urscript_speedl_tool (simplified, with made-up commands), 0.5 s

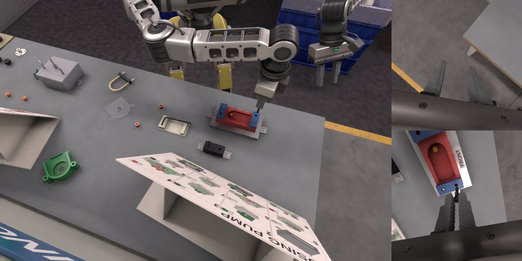R 181 552 413, 0 100 0, 44 0 90, 8. L 408 572 513, 21 90 -37, -98 16 -15, 34. Base. Camera 673, -2 86 50, 100 2 0

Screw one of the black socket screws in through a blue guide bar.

right: speedl(in_tool([0.000, -0.001, 0.020, 0.02, 0.00, -0.14]), a=5)
right: rq_move(254)
left: speedl(in_tool([0.000, 0.000, 0.000, 0.00, 0.00, 0.00]), a=5)
left: rq_move(177)
set_base([0.000, 0.000, 0.000])
